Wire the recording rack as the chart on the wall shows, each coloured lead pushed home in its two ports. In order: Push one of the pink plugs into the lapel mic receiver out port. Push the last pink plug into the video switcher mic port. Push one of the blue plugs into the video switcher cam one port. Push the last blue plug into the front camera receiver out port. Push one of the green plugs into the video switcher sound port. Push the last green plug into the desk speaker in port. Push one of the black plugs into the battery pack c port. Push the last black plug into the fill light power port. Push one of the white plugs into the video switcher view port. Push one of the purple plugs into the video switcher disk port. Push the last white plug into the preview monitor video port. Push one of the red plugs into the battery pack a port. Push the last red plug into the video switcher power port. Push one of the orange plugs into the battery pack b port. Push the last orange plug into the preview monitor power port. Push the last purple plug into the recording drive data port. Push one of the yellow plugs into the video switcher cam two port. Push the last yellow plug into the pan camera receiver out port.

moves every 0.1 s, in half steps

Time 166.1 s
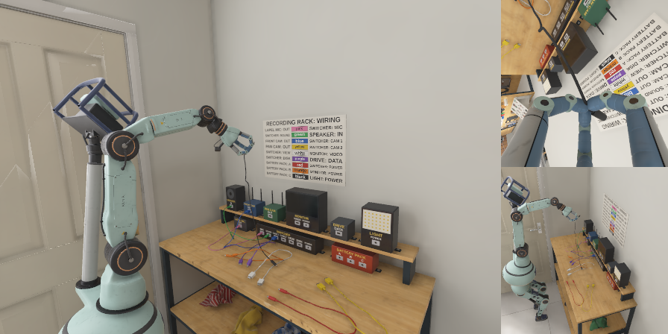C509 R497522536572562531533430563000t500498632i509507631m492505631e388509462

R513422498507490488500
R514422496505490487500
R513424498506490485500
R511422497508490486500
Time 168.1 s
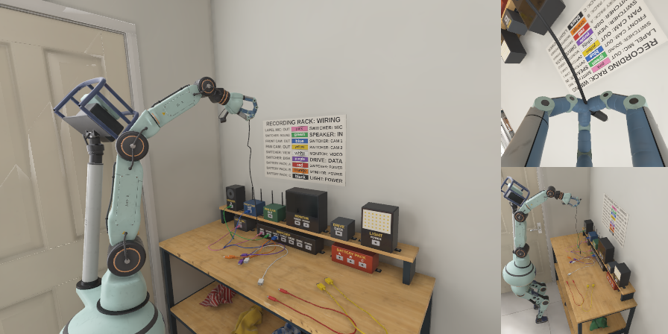C509 R505484533577540549506419558000t500499632i510507631m493504631e396510467

B500484500
B500481500
B500478500
R500500500 B500475500
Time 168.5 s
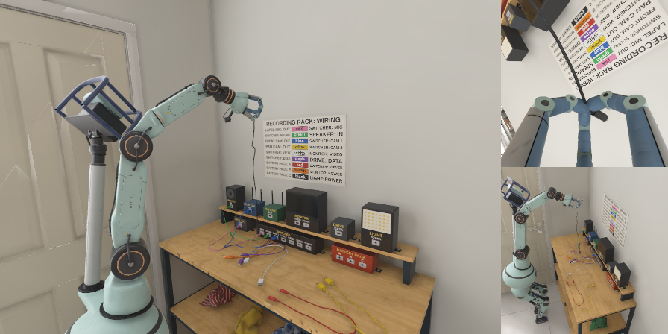C509 R510484528577540549506419558000t500499632i510507631m493504631e402510461

B500472500
B500470500
B499468499
B499466499
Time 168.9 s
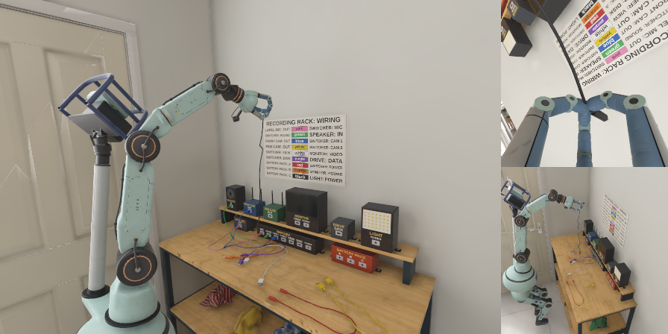C509 R520484519577541549506419558000t500499631i510507631m493504631e412510452

B500465500
B500464500
B500463500
B500462500
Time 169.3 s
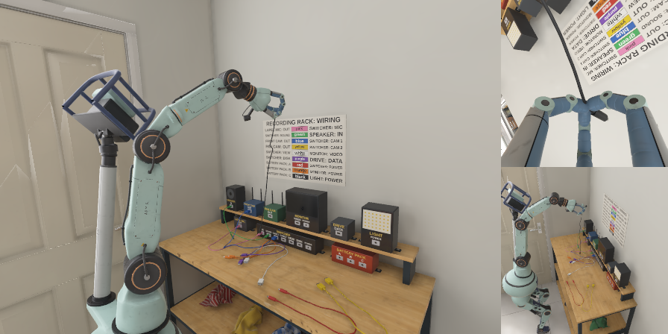C509 R532484508577541549506419558000t500499631i510507631m493504631e424510441

B500461500
B500461500
B500462500
B499463499
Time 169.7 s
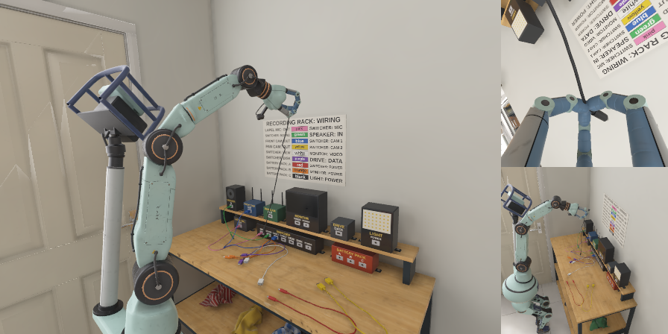C509 R545484496577541549506419558000t500499631i510507631m493504631e436510430

B499464499
B500465500
B500467500
B500469500
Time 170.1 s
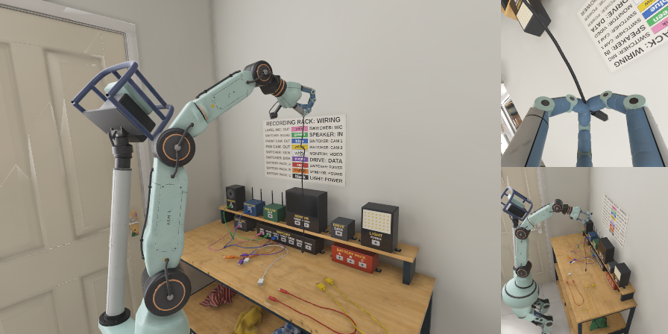C509 R556484486577541549506419558000t500499631i510507631m493504631e448510419

B500471500
B500473500
B500476500
B500480500
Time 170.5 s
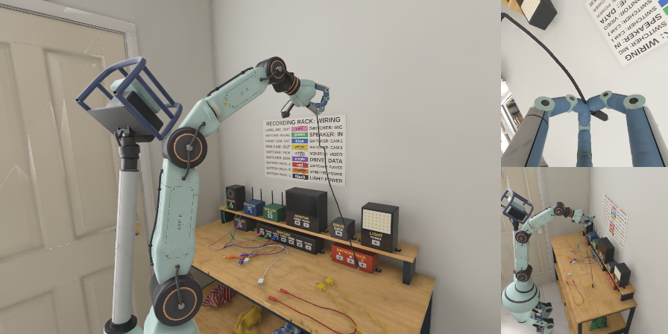C509 R565484477577541549506419558000t500499631i510507631m493504631e457510411

B500482500
B500485500
B500489500
B500492500
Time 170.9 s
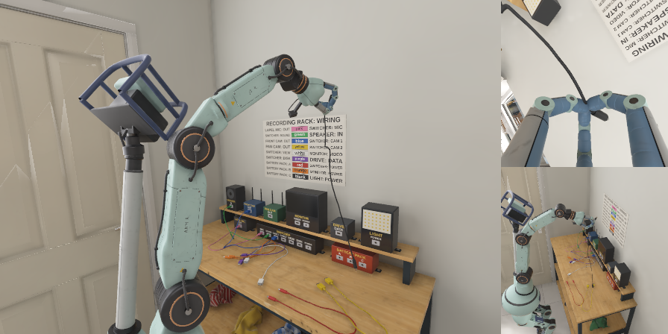C509 R570484473577541549506419558000t500499631i510507631m493504631e462510406

hold
B500499500
hold
hold
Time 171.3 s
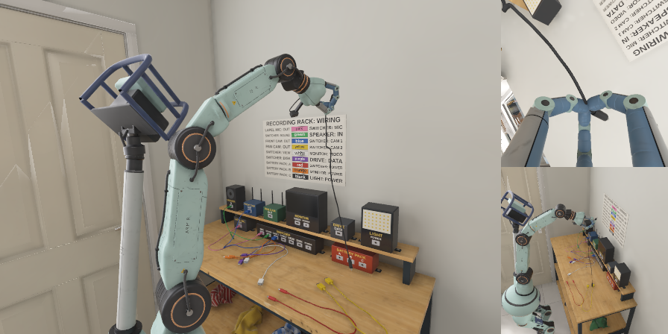C509 R571484472577541549506419558000t500499631i510507631m493504631e462510406

hold
hold
hold
hold
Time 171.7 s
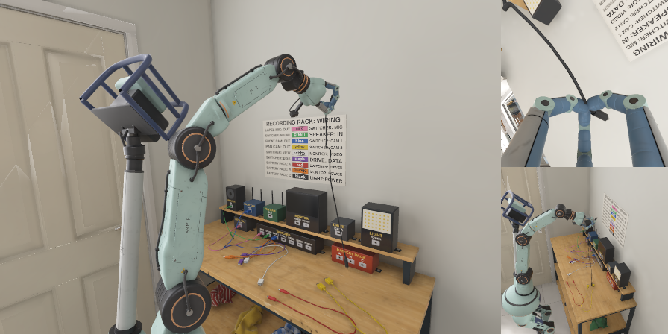C509 R571484472577541549506419558000t500499631i510507631m493504631e462510406

hold
R493504517502500501500
R485508538503498502500
R477512556504496505500
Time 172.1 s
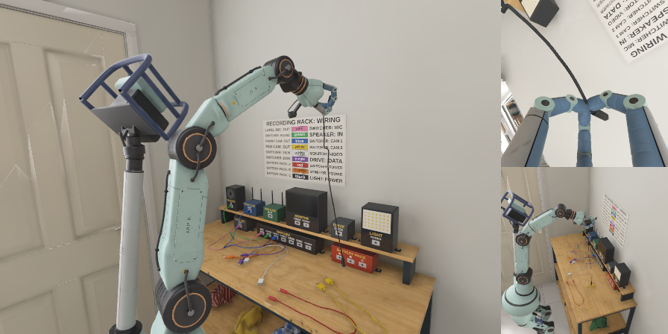C509 R569484476577540550506418557000t500499631i510506631m493504631e463510406

R474516566506496506500
R471516571507496504500
R468518576507496504500
R467522578508496507500
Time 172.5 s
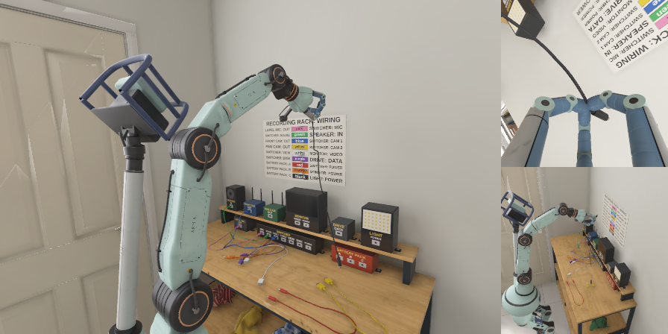C509 R563488492574541554508416553000t500499632i510506631m493504631e465510408

R470524577508494507500
R472532574506494506500
R474544566506496506500
R480560551501498507500
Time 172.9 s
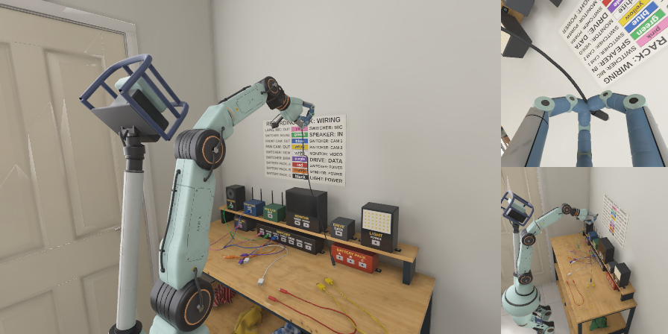C509 R557496508570541558510414549000t500499632i510506631m493504631e467511411

R491572532496498507500t500512490
R507580508493500508500
R520580489492500509500
R533574475492502509500
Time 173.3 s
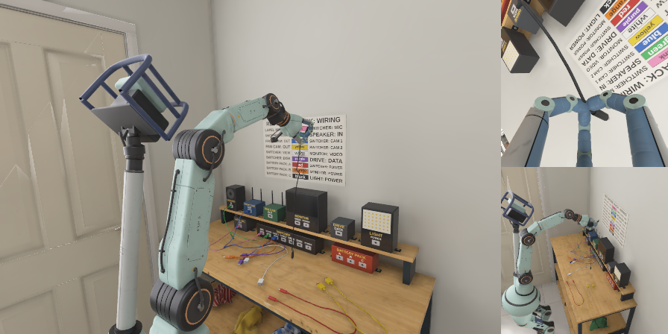C509 R558513511568548556515417553000t500499632i510506631m493504631e466511411

R539570467492504509500
R543564465492502509500
R545564461492502509500
R546562459492504509500
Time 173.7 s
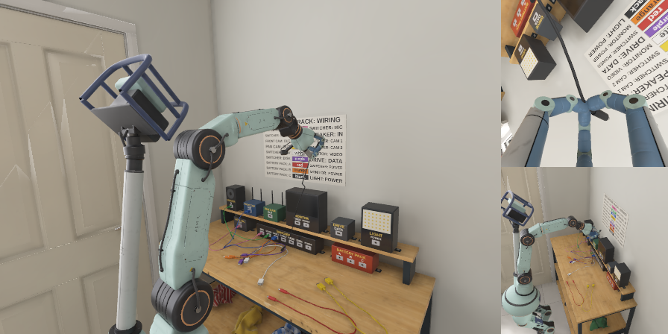C509 R567528504565555552522421557000t500499632i510506631m493504631e467511410

R546562459492504509500
R546562459492504509500
R546562459492504509500
R544562458492504509500
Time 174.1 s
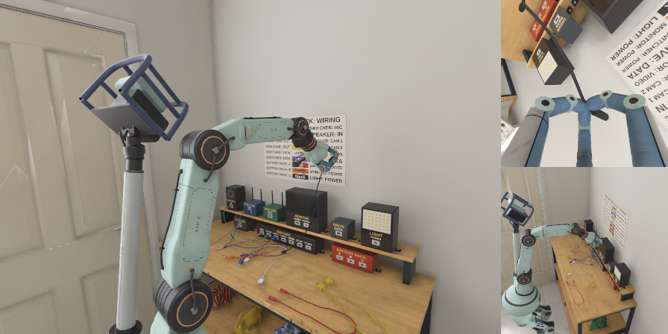C509 R577542494562563547529426560000t500500632i510506631m493504631e470512412

R544560456492504509500
R541560452491502511500
R539562451490500513500
R538560450490500513500
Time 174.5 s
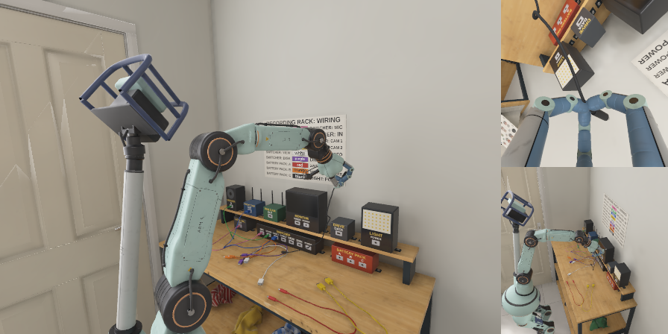C509 R586556484557571542536432564000t500500631i510506631m493504631e475514413

R539558448489500512500
R537558447489498512500
R535558446490498513500
R535560446490500513500
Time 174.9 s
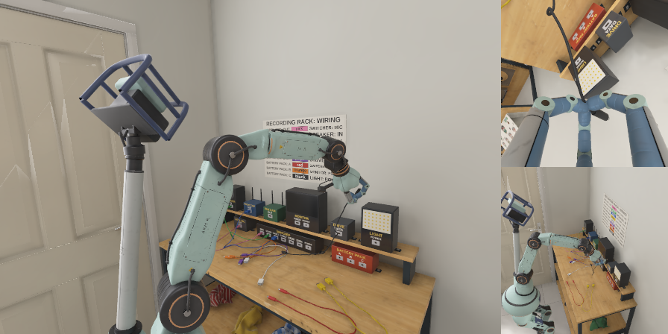C509 R594569472549579537541441570000t500500631i510506631m493504631e483516414

R536560449490500513500
R539560451490498513500
R540560454490496510500
R543564457487486511500
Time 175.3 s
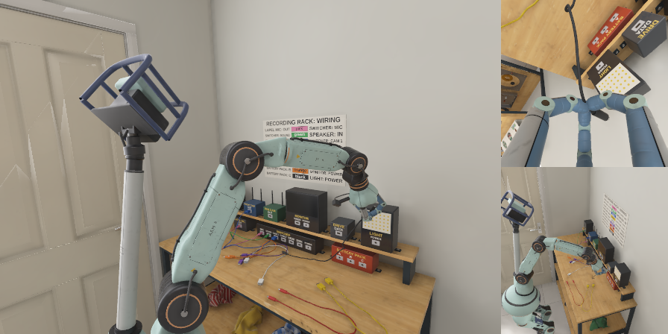C509 R602583461541585532545451574000t500500631i510506631m493504631e494521415

R546564464486474513500
R551566471486466513500
R551566476487464511500
R546572485487462511500
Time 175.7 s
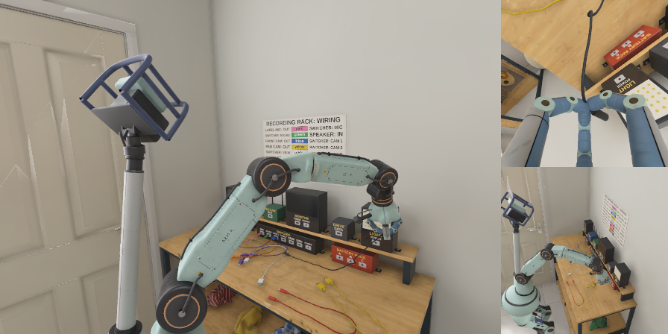C509 R612597454525592530530463588000t500500631i510506631m493504631e512533416

R539576497485462510500
R524578514486470508500
R508580530487476506500
R492576542485480505500
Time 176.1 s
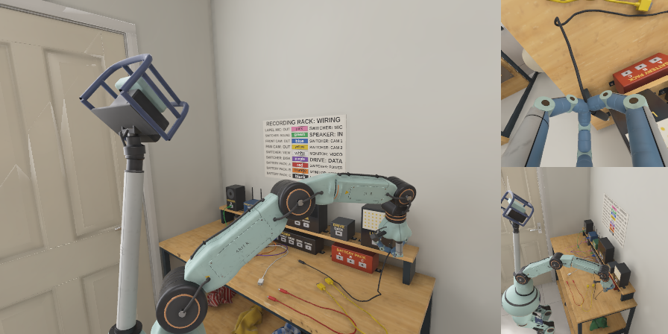C509 R617615456511596525509474596000t500500631i510506631m493504631e526550419

R480570546486484504500
R471564550491494504500
R464560551494508503500
R459558552500526500500
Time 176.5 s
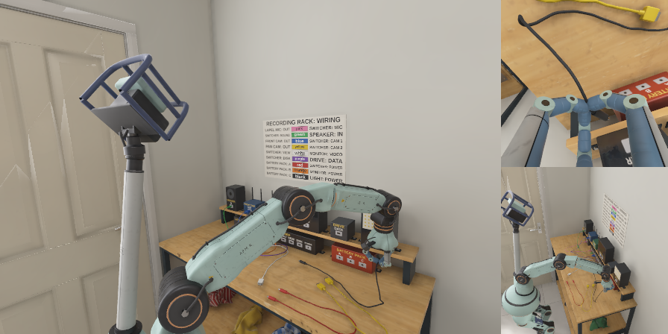C509 R612630467507598517506482598000t500500631i510506631m493504631e526555427

R454554552505542499500
R453552554507552499500
R455550555507550499500
R463548553505538499500
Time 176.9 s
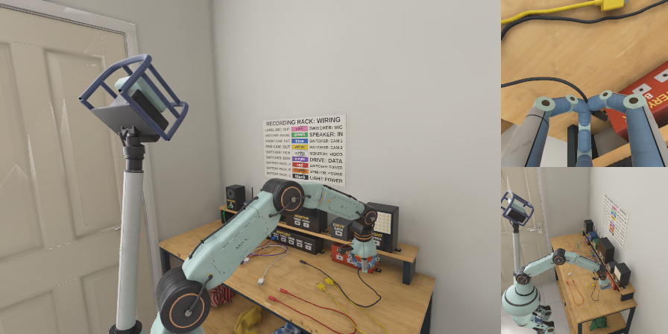C509 R602641479514597518539478590000t500500631i510506631m494504631e520550432

R473544551503524499500m514492487
R484538544502512501500t500511491
R494528535
R499516518
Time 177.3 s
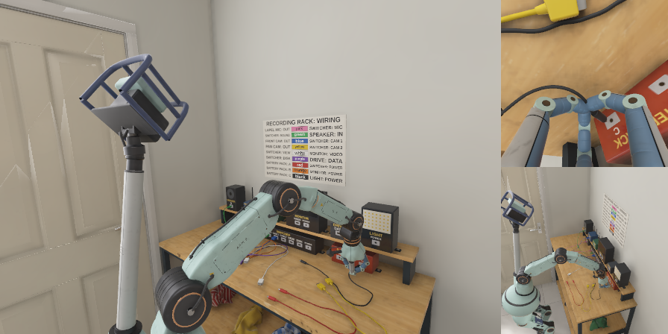C509 R598650488516597517549477584000t500500631i509505631m493504631e519554438

Rt500508494i488493492m511494491
Rt500507495i490495494m509495493
Rt500505496i492496496m508496495
hold
